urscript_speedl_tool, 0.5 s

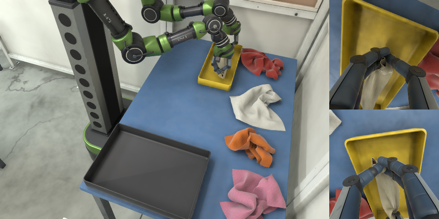R 258 818 958, -2 100 1, -92 -2 39, 0, tips 0 -7 145, 12 -3 145, -12 4 147. L 330 838 1164, -2 100 0, 99 2 -12, 0, tips 0 7 145, 12 2 146, -12 -5 147. Base. Camera 892, 0 75 66, 100 0 0

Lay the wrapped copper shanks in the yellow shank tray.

speedl(in_tool([0.000, -0.005, 0.020, 0.00, 0.00, 0.00]), a=5) # right
rq_move(255) # right
set_thumb([0.000, 0.000, 0.000]) # right
set_index([0.000, 0.000, 0.000]) # right
set_middle([0.000, 0.000, 0.000]) # right
speedl(in_tool([-0.003, 0.007, 0.023, 0.00, 0.00, 0.00]), a=5) # left
rq_move(255) # left
set_thumb([0.000, 0.000, 0.000]) # left
set_index([0.000, 0.000, 0.000]) # left
set_middle([0.000, 0.000, 0.000]) # left
set_base([0.000, 0.000, 0.000])
